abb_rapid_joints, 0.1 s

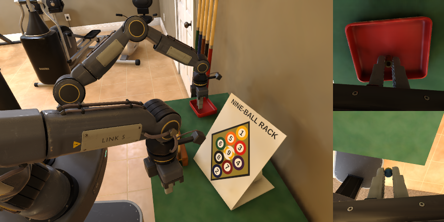R joints 22 22 41 106 -37 68 -168, 422 -191 205, 0 0 -100, 38 -92 0, 12. L joints 20 53 4 66 -27 57 4, 578 376 28, 0 0 -100, 13 -99 0, 12. Torso joints 516. Base. Camera 453 -548 732, -3 78 -62, 100 -1 -7
T_ROB_R: MoveAbsJ [22.3,22.3,40.8,105.6,-36.5,68.2,-168.4], vmax, fine, tool0;
T_ROB_R: g_MoveTo 12.0;
T_ROB_L: MoveAbsJ [20.4,53.5,4.4,66.4,-27.4,56.7,4.1], vmax, fine, tool0;
T_ROB_L: g_MoveTo 12.0;
Set_torso [515.7];
Set_base [0.0,0.0,0.0];

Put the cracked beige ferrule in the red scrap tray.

T_ROB_R: g_MoveTo 0.0;
T_ROB_L: MoveAbsJ [20.3,53.6,4.4,66.4,-27.4,56.5,4.2], vmax, fine, tool0;
T_ROB_L: g_MoveTo 30.0;
